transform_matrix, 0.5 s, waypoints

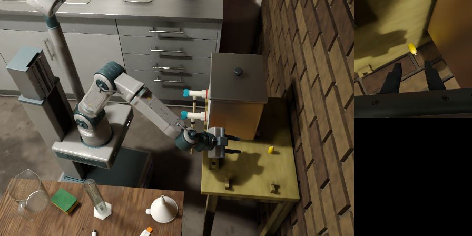R 733 -72 942, 80 38 -46, -19 90 40, 38. Base. Camera 696 -789 2021, -16 58 -80, 97 25 -2
matrix: -0.566 -0.192 0.801 0.733 0.232 0.896 0.379 -0.072 -0.791 0.400 -0.463 0.942; gripper: 0.038
base: 0.000 0.000 0.000

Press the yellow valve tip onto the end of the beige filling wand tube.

matrix: -0.340 -0.477 0.810 0.817 -0.167 0.879 0.448 -0.042 -0.926 0.017 -0.378 0.918
